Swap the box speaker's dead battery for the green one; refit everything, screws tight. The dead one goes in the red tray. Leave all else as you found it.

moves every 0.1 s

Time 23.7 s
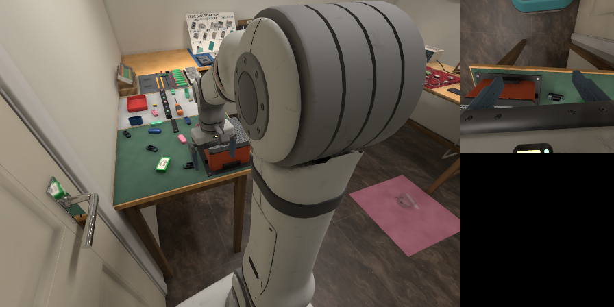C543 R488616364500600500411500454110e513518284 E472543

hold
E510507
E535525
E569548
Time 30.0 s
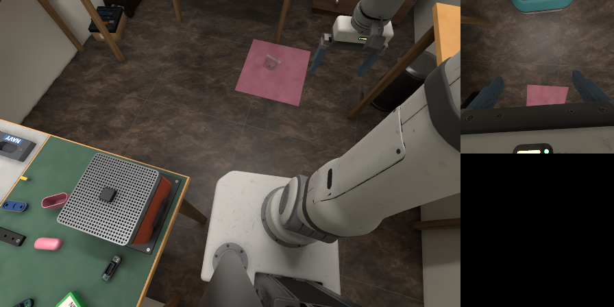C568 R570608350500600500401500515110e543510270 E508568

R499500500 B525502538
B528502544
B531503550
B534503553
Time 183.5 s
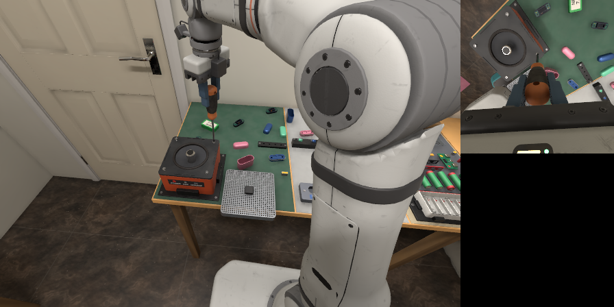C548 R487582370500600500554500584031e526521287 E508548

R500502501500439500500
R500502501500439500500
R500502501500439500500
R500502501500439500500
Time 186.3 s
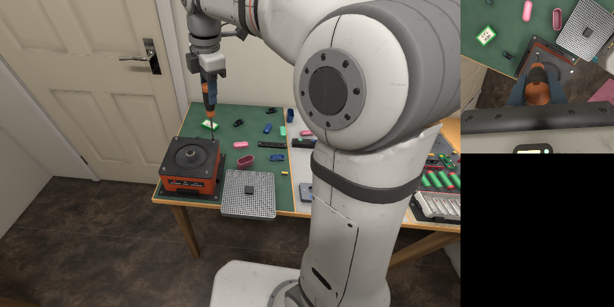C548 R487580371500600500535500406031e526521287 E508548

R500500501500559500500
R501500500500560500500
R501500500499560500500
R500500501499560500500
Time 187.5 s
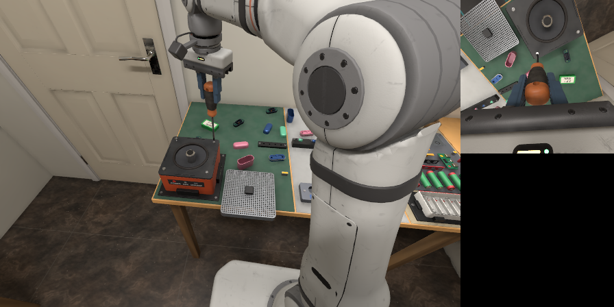C548 R487581371500600500420500559031e526521287 E508548

R500499500500560500500
R500500499500560500500
R500500499500560500500
R500500499500560500500
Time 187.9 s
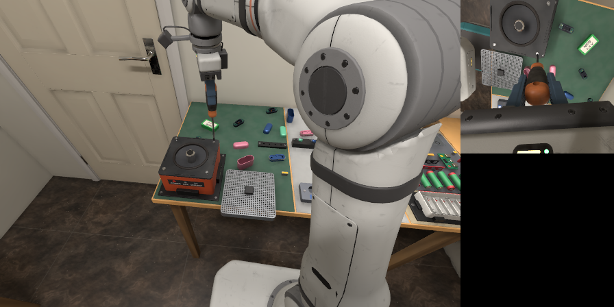C548 R487581371500600500482500598031e526521287 E508548

R500499499500560500500
R500499499500560500500
R499500500500556500500
R499504500500536500500
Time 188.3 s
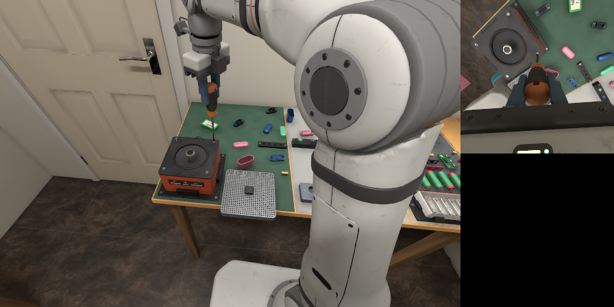C548 R487581370500600500569500572031e526521287 E508548

R500508500500510500500
R501506500501478500500
R501503500500455500500
R500503501500443499500
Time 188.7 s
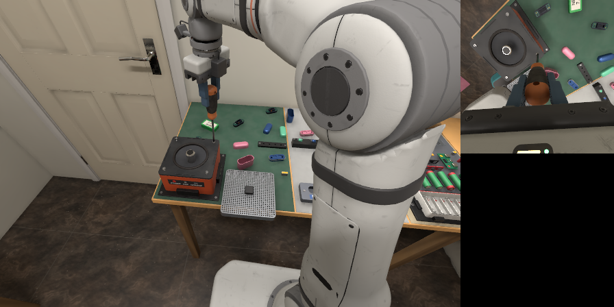C548 R487582370499600500554500584031e527521287 E508548

R500502501500439499500
R501502501500439500500
R501502501500439500500
R500502501500439500500
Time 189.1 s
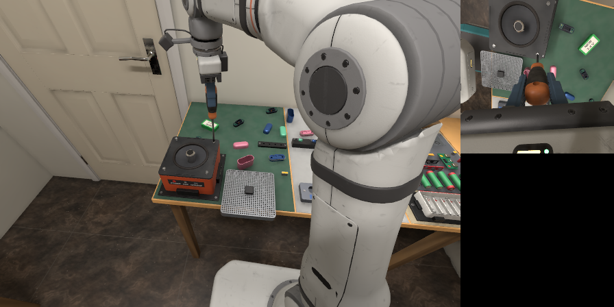C548 R487582371499600500473500596031e526521287 E508548

R500502501501439500500
R500502502501439500500
R499502502501439500500
R499502502501439500500
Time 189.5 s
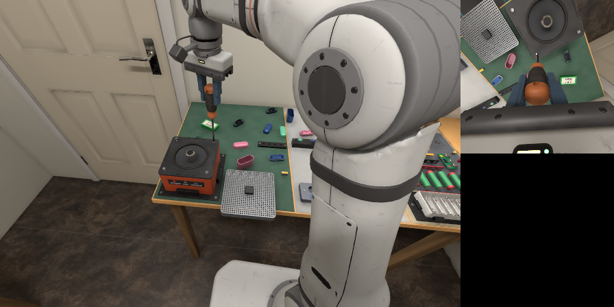C548 R487582371500600499409500542031e526521287 E508548

R499502501501439500500
R499502501501439500500
R499502501501439500500
R499502501500439501500
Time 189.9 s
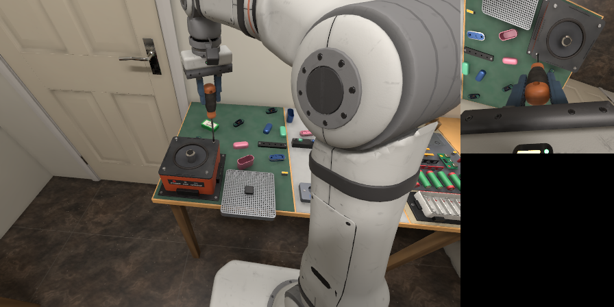C548 R487582371500600500409500459031e526521287 E508548

R499503501500439501500
R498502500501439501500
R498502500501439501500
R499502500500439501500
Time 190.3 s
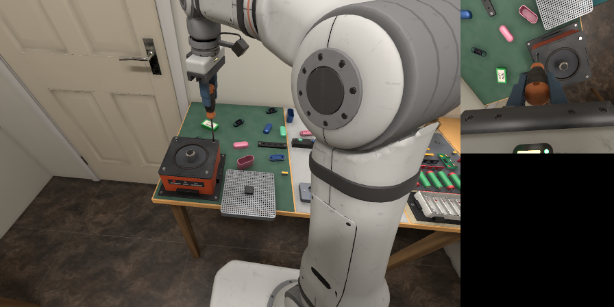C548 R487582371501600500461500408031e526521287 E508548

R499503500500439501500
R499502499500439501500
R499502499500443501500
R499502500500463500500
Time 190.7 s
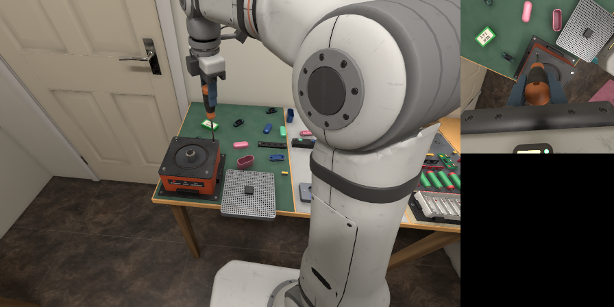C548 R487582371500600500552500415031e526521287 E508548

R499503500500485501500
hold
hold
R500498500
